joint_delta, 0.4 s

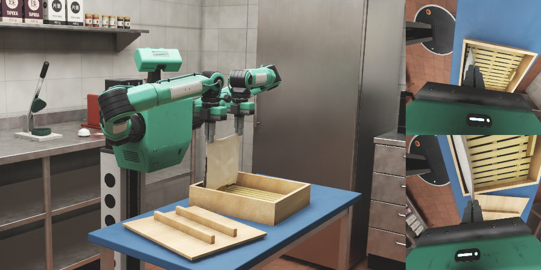R joints 118 47 -90 116 116 -100 -18, 464 -192 251, 0 -1 -100, 100 -1 0, 3. L joints 121 24 -93 107 -61 90 -7, 459 27 250, 0 0 -100, 100 -1 0, 2. Torso joints 557. Base. Camera 1431 -1716 578, -54 82 -17, 83 55 2

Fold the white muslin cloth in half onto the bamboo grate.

R496501499502495503500503 L496501497502495497500498 B500500500
